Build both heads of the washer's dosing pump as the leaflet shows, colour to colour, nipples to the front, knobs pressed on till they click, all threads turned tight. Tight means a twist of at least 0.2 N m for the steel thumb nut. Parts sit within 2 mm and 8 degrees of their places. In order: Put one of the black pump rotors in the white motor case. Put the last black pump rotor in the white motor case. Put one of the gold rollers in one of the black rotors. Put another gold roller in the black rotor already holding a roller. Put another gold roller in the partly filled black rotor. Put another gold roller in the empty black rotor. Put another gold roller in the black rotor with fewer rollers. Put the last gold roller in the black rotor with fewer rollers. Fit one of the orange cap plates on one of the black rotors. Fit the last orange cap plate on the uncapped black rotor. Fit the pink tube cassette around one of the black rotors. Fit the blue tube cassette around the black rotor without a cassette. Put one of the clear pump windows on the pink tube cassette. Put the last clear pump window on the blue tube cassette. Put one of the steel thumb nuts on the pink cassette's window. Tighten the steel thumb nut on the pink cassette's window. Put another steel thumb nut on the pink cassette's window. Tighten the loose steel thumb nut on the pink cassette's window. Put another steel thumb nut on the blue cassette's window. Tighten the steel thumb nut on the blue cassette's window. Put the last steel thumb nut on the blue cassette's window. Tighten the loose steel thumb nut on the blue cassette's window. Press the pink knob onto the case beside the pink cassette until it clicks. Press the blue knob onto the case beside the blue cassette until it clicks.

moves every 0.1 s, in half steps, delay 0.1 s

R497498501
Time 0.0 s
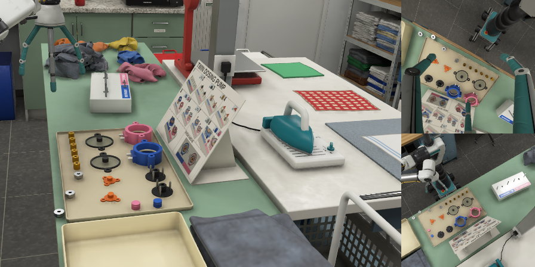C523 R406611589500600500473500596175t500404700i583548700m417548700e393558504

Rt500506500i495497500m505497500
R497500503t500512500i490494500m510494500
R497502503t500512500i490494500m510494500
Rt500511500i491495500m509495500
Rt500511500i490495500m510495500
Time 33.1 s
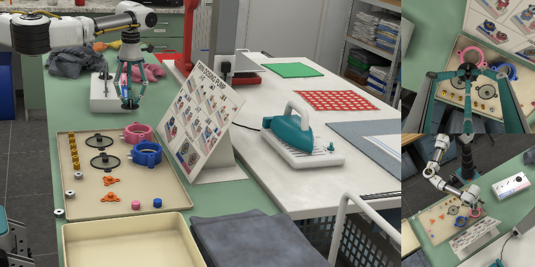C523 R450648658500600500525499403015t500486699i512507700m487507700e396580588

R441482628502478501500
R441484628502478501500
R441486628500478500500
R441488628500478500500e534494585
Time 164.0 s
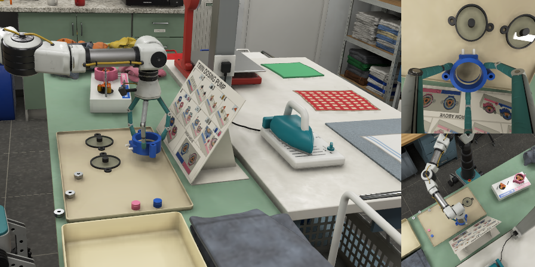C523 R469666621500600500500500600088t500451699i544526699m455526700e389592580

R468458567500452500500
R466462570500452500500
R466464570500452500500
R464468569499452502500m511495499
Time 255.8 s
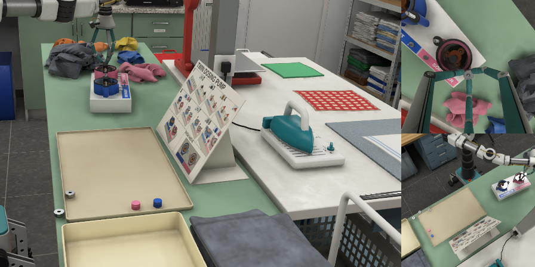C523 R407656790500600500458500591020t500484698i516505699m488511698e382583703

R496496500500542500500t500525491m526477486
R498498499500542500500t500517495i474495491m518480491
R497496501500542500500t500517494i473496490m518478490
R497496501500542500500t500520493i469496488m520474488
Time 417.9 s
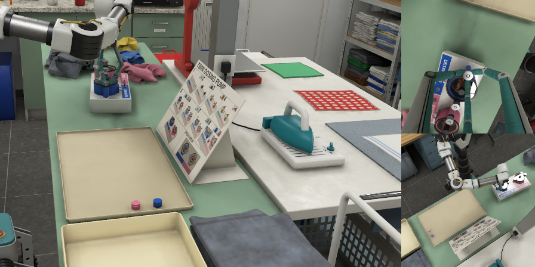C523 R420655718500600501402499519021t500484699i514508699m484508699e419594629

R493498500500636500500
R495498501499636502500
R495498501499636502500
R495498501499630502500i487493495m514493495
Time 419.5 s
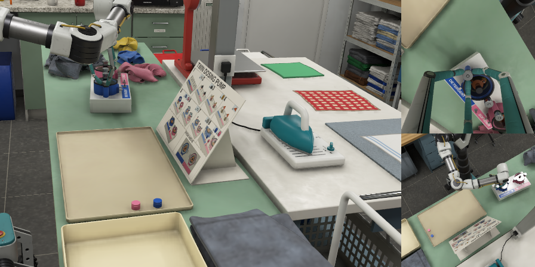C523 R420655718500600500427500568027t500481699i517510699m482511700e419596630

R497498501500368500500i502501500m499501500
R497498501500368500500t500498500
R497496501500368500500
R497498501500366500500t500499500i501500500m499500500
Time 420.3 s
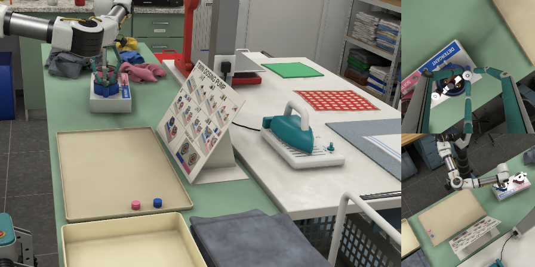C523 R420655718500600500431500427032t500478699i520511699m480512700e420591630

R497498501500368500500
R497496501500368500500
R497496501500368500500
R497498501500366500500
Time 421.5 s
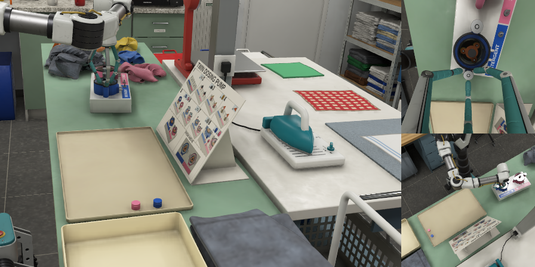C523 R420655718500600500600500501032t500478699i520511699m480512700e421586629

R497498501500366500500
R497498501500366500500
R497496501500374500500
R497496501500410500500
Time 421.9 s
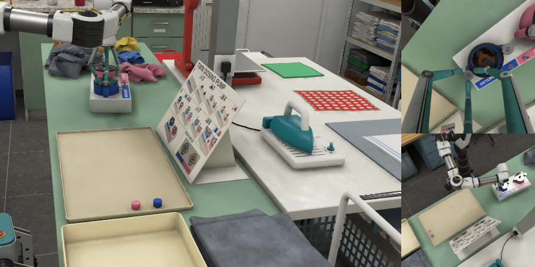C523 R420655718500600500570500571032t500478699i520511699m480512700e421585629

R497498501500452500500
hold
hold
hold
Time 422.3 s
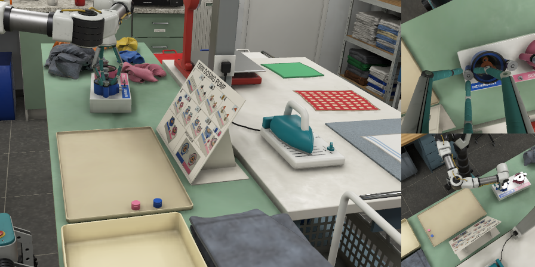C523 R420655718500600500554500584032t500478699i520511699m480512700e421585629

hold
Rt500504500i496498500m505497500
hold
Rt500504500i496498500m505497499
Rt500504500i496498500m501499499
Rt500504500i500501500
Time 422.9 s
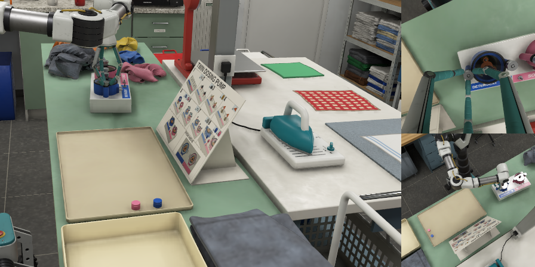C523 R420655718500600500554500584024t500484700i517510700m483510700e421585629

Rt500500501m501500500
Rt500504498i492495497m508495497
Rt500510496i485491495m515491495
hold
Rm514493495
R496496502500522500500
R496496502500564500500
R496496502500602500500
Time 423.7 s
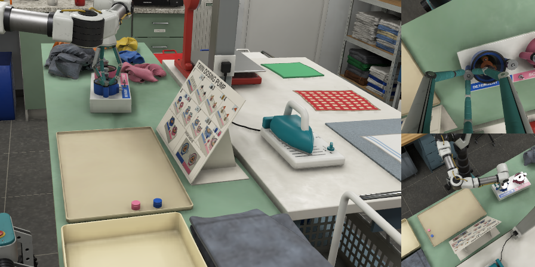C523 R420656718500600500564500577021t500484699i515508699m485509699e421585629

R496496502500624500500
R496496502498632499500
R497496501498634499500
R497496501498634499500
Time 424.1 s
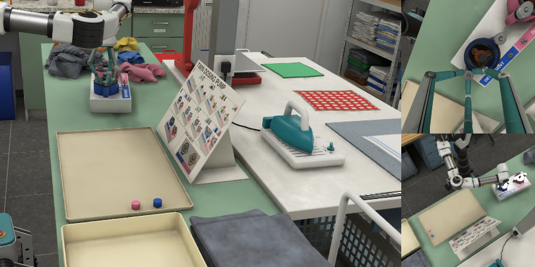C523 R420656718500600500599500513021t500484699i516508699m485509699e421586630

R497496501501632498500
R497498501501632498500i484494495m512492496
R497498501500632500500
R497496501500632500500
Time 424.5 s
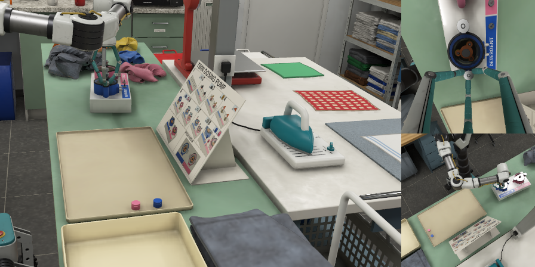C523 R420656718500600500580500440020t500484699i516508699m486508699e420587629

R498496499500632500500t500510497i483493494m513492495
R498496499498632499500
R498496499500634500500t500511497i482493494m514491495
R498498499500634500500t500513496i481492493m516491494
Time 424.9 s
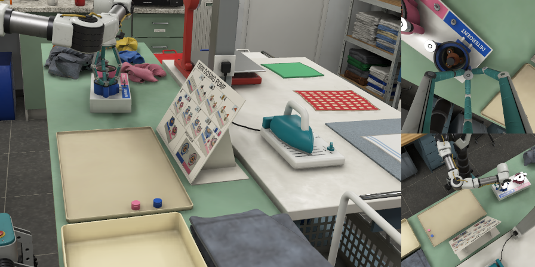C523 R420656718500600500516500401020t500484699i515508699m485508699e420589630

R497498498500634500500t500514495i480491492m518490493
R497496498498632499500
R496496500498632499500
R496496500500632500500m518491493
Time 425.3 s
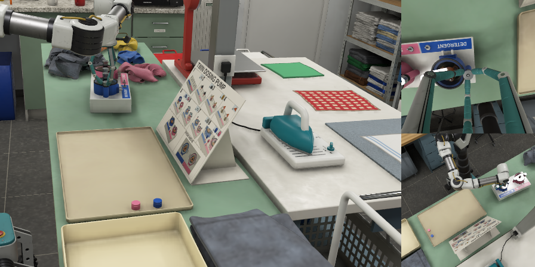C523 R420656718500600500442500419020t500484699i515508699m485507699e420591630

R497496498500632500500
R497496498500632500500
R496496500499634502500
R496496500500634500500
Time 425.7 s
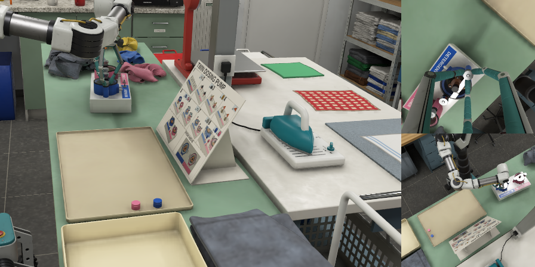C523 R420656718500600500402500483020t500484699i515507699m485507699e420593629

R496496500500634500500
R494496499498632499500
R494496499499632502500
R494496499499632502500
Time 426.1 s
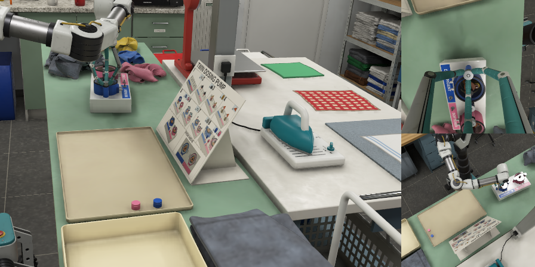C523 R421656718500600500418500557020t500484699i516507699m486509699e419596630

R494496499500632500500t500513496i479493493m516487493
R493496500500610500500i478496493m515484493
R496496502500570500500i479500493m514480492
Ri479504494m512477492
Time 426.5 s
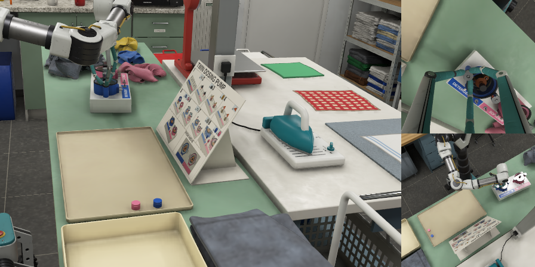C523 R420656718500600501469499595019t500485698i515501698m489514699e419598630

Ri478505494m511475492
Ri478506493m510474491
hold
R499496502498500499500t500510497i487498496m512487494
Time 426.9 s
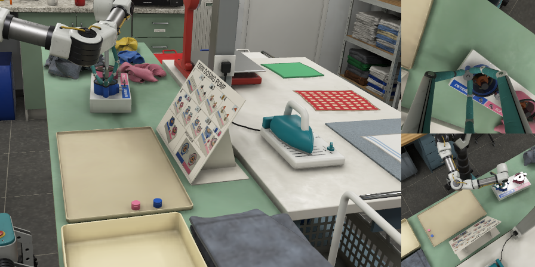C523 R420656718500600501472499596019t500485698i514502698m487513699e418598630

R499496502498492499500t500503499i494501499m503494499
R497496501500480500500t500499500i500501500m500501500
R496496502500450500500t500499500i500501500m499500500
R497496501500422500500t500498500i501501500m498501500
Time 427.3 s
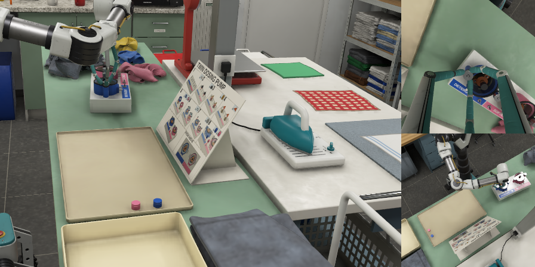C523 R420656718500600500462500592023t500483699i517502699m487514699e419598630

R496498502500400500500t500498500i501501500m498501500
R497498501500396500500t500497500i503502500m497502500
R497498501500424500500t500497500m498501500
R497498501
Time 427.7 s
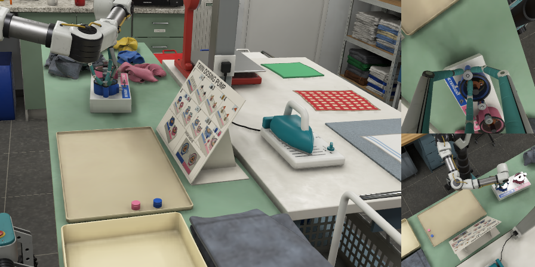C523 R420656718500600500419500558029t500479699i519504699m484516699e419596630

Ri501504500m498498500
Ri500505500m498497500
Ri500505500m498497500
Rt500499501
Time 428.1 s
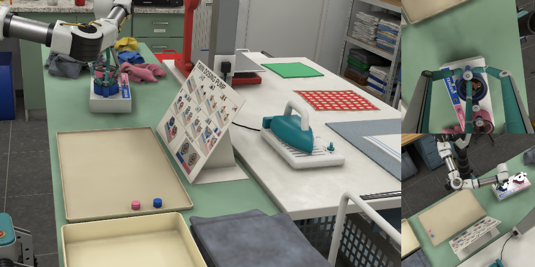C523 R420655718500600500416500554031t500478699i520510699m481513700e419595630

Rt500503501i496500501m503496500
Rm504496500
Rt500505500i496498500m504497500
Rt500506500i495497500m500499500
Rt500501500i495497500
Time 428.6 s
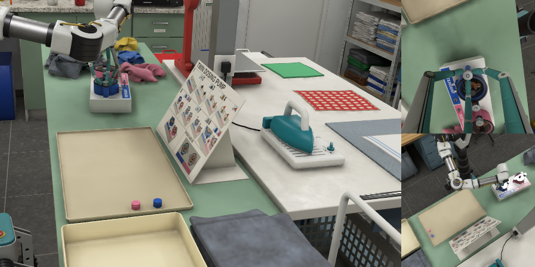C523 R420655718500600500416500554024t500482700i516509700m484510700e419595630

Rt500502499i498499499m502498499
Rt500512496i488493495m515491495
Rt500520493i478487490m524486490
R497498501500506500500t500520493i477487490m525485490
R497498501500520500500i477486489
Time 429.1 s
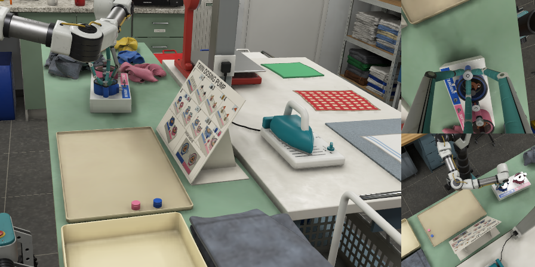C523 R420656718500600500416500554020t500484699i513508699m486510699e419595630

R497498501500532500500t500520492i476486489m523484489
R497498501500540500500t500522492i474485488m524482488
R496496500500542500500t500524491i470484486m526479487
R496496500500542500500t500526490i466483484m527476485
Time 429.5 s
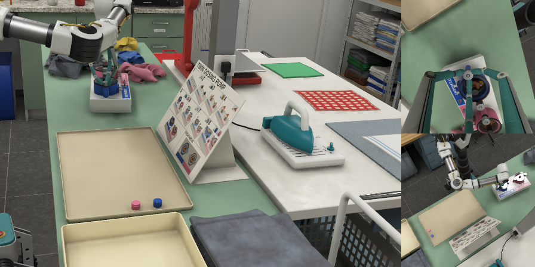C523 R420656718500600500426499568020t500484699i515506699m488512699e419596630

R496496500500542500500i465485484m526474486
R494496499500542500500i465486484m524473486
R496496500500542500500i465488484m523471486
R499496502498542499500i467490485m524469484
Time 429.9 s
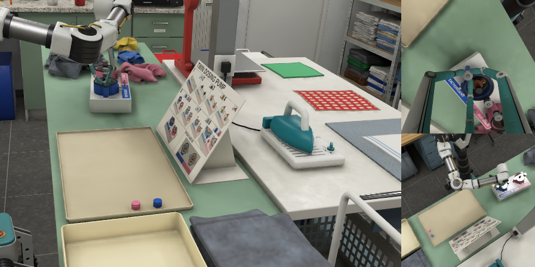C523 R420656718500600501445499583018t500484699i513503699m489514699e419597630

R501496503498542499500i467492485m523467484
R501496503500542500500i467494486m522465484
R502496501501536498500i467495486m521463484
Ri466498486m521463484
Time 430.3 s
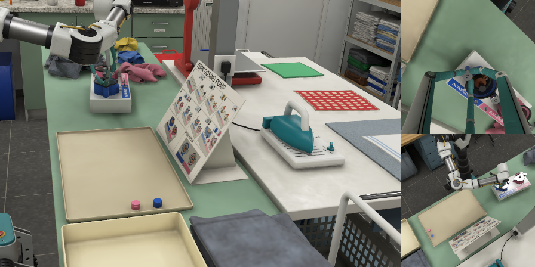C523 R420656718499600500466500594018t500485699i514501698m489513699e418598630

Ri464499486
R499496502i464501486m521463484
Rm520462483
Rt501526490i463502486m520461483
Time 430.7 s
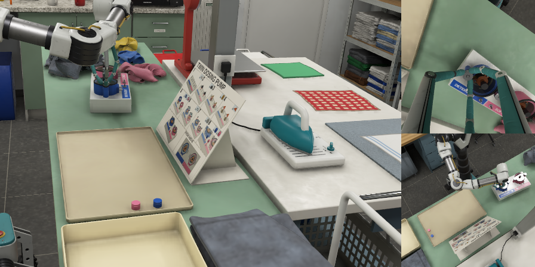C523 R420656718500600501472500596018t500485698i514501698m488513699e418598630

Rt501519493i474496490m521475488
Rt500507498i490500497m508492497
Rt500499500i501500500m503503500
Rt500499500m501503500
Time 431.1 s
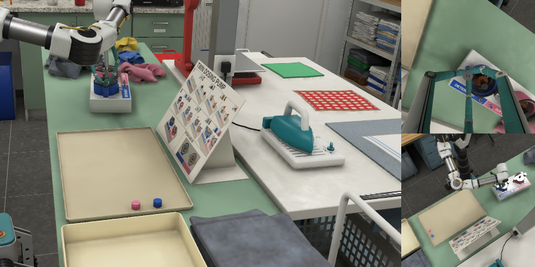C523 R420656718500600501472500596020t500484699i515501699m486512699e418598630

Rt500498500i500501500m500502500
Rt500498500i500501500m498501500
Rt500494500i504505500m495502500
Ri505509500m495500500
Ri504509500m496498500
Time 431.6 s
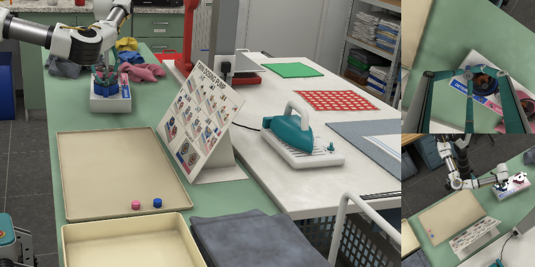C523 R420655718500600501473500596030t500478699i519505699m483515700e418598630

Ri501505501
R496494500t500500501m498498500
R497482498i499500500
R501468491500498500500
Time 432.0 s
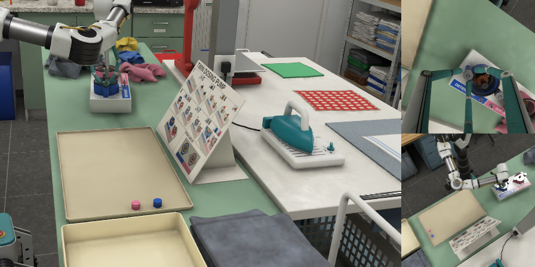C523 R420655718500600501473500596035t500476699i521512700m480512700e419598630

R508466467500492500500
R517474438500486500500
R524486405500480500500
R531494383499480502500i500501500
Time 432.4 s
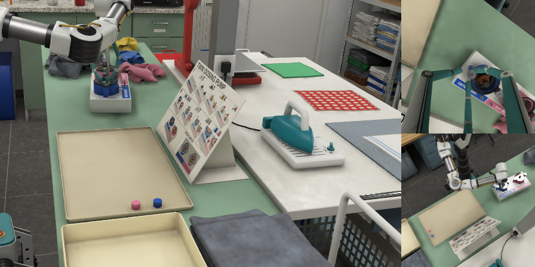C523 R422651712500600501468499595034t500477700i521511699m479512700e419596622

R532498372499480502500
R534502369499480502500
R534504369498478499500
R534506369498478499500
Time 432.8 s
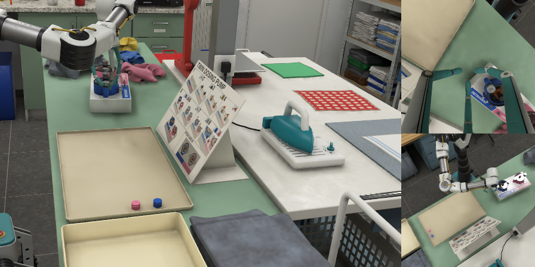C523 R428651690500600501457499590035t500477700i521512699m479512700e417595600

R533506371498480499500
R535508372500480500500
R535508372500480500500
R536510370499480502500
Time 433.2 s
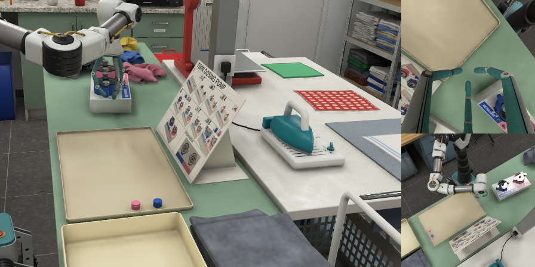C523 R435652668500600501446499584035t500477700i521512699m479512700e410593580

R535510372498480499500
R533512371498480499500
R533512371498478499500
R534512369500478500500
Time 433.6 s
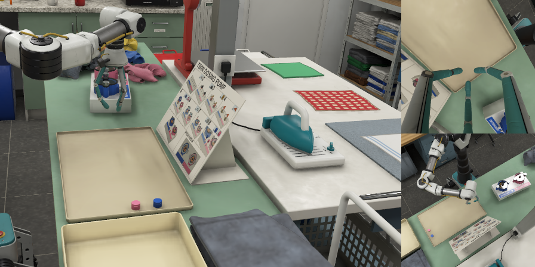C523 R441655646500600501436499577035t500477700i521512699m479512700e401590564

R536512370500480500500
R536512370500480500500
R533514371498480499500
R533516371498480499500
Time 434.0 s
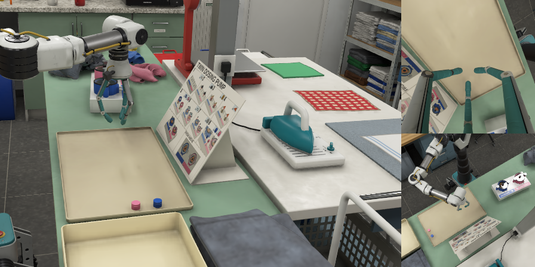C523 R448657623499600501427499568035t500477700i521512699m479512700e391586552

R533516371498480499500
R535516372500480500500
R535518372500478500500
R535518372498478499500
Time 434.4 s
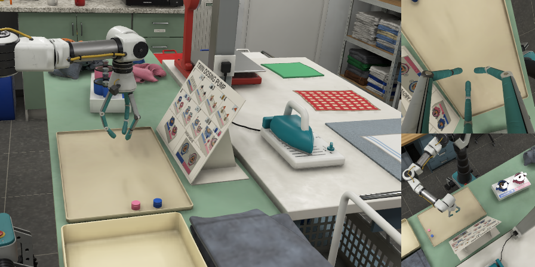C523 R454660601499600501419499559035t500477700i521512699m479512700e383582545

R533520371498480499500
R535520372499480497500
R535522372499480497500
R534524373499480497500
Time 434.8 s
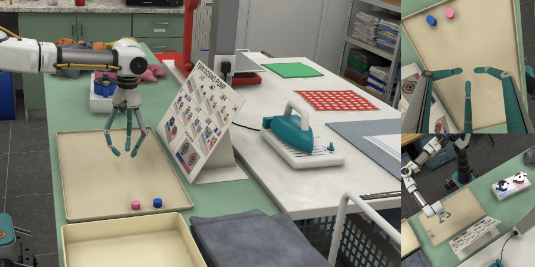C523 R460664579499600501413499549035t500477700i521512699m479512700e379581542

R532526372498480499500
R533530375498480499500
R532534381498478499500
R530536392498478499500
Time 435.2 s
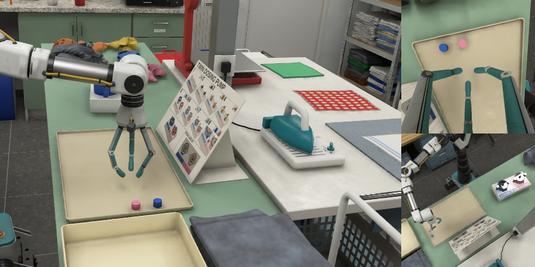C523 R466670557499600501408499538035t500477700i521512699m479512700e380582543

R521536419499478497500
R511534446499480497500
R503522472
hold
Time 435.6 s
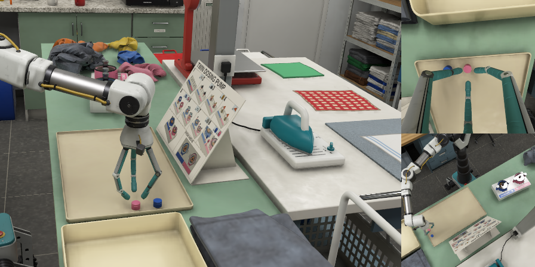C523 R470676543499600501403499526035t500477700i521512699m479512700e382585545

R498500499498498499500
hold
hold
hold
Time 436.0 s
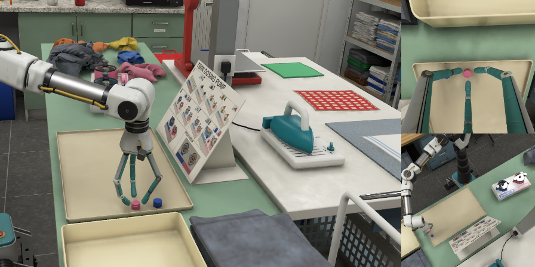C523 R471677542500600500403500524035t500477700i521512699m479512700e382585545

hold
hold
R498494503
hold
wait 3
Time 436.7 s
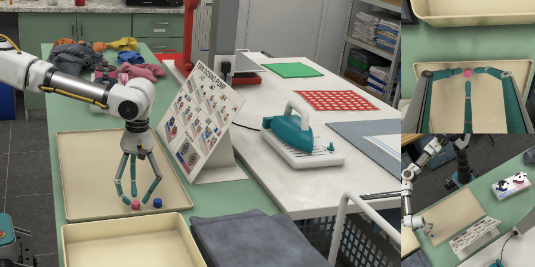C523 R471677543500600500403500525035t500477700i521512699m479512700e382585545

R497506505
R497518505
R497522505
R498518503
R496510502
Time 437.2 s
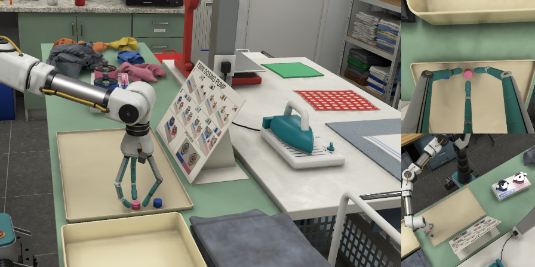C523 R471680543500600500403500525035t500477700i521512699m479512700e383586546

hold
R496498502
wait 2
Rt500506500i496497500m505497500
hold
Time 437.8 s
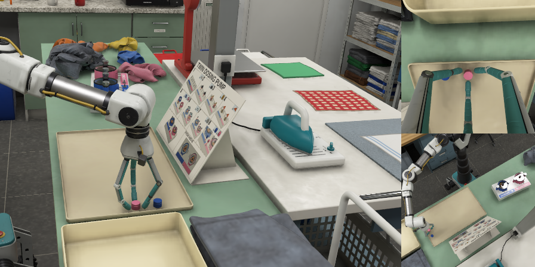C523 R471681543500600500403500525034t500477700i521512699m479512700e383587546

Rt500506500i496498500m505497500
Rt500506500i496498500m505497500
Rt500506500i496498500m505497500
Rt500502499i499499499m502499499
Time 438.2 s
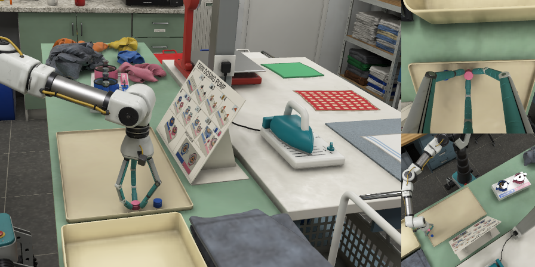C523 R471681543500600500403500525021t500485700i516509700m485509700e383587546

Rt500505498i494496498m507496497
Rt500508497i490494497m510494496
R497484505i490495497
R497462510
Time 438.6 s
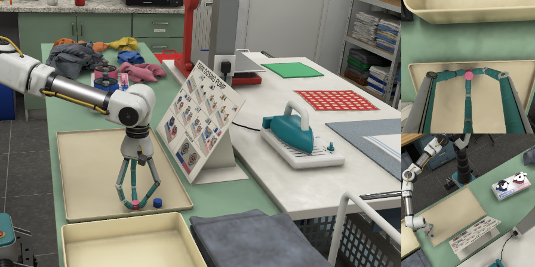C523 R471681543500600500403500525019t500486699i515509700m486509700e383587546

R491444530500498500500
R485438561500496500500t500506498
R478442594500494500500
R475448620500494500500
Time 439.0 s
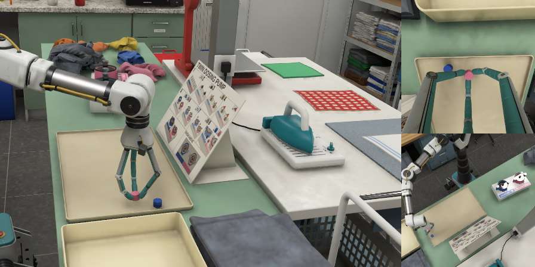C523 R470673549500600500403500523019t500486699i515509700m486508700e381583544

R475454632500494500500
R473460638502494501500
R472464640502494501500e521498512
R472468640501494503500e525504520
